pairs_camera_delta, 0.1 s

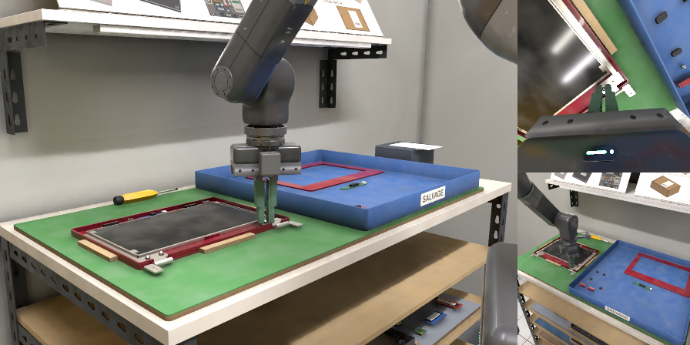R 11 72 837, 0 98 19, 98 -4 18, 6. Base. Camera 1064, 0 -98 -20

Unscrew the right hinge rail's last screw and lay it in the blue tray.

position x=+0 y=+0 z=+0 rotation rx=+0.1 ry=-25.5 rz=-5.1 grip=-5 | base forward=+0 left=+0 turn_left=+0.0
